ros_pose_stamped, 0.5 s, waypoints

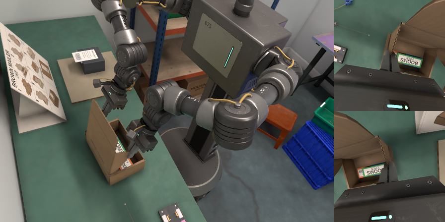R 570 -86 159, 44 -3 -90, -8 -100 -1, 2. L 581 121 159, 44 -1 -90, -2 -100 0, 2. Camera 859 498 973, -48 -44 -76, -79 59 16
right_pose: {position: {x: 0.5703, y: -0.0859, z: 0.1588}, orientation: {x: 0.973, y: -0.041, z: 0.228, w: 0.007}}
right_gripper: {position: 0.0023}
left_pose: {position: {x: 0.5808, y: 0.1208, z: 0.1586}, orientation: {x: 0.974, y: -0.010, z: 0.227, w: 0.004}}
left_gripper: {position: 0.0023}

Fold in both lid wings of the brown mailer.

right_pose: {position: {x: 0.5644, y: -0.0812, z: 0.1219}, orientation: {x: 0.911, y: -0.014, z: 0.413, w: 0.002}}
right_gripper: {position: 0.0000}
left_pose: {position: {x: 0.5655, y: 0.1261, z: 0.1205}, orientation: {x: 0.911, y: 0.007, z: 0.413, w: 0.001}}
left_gripper: {position: 0.0000}
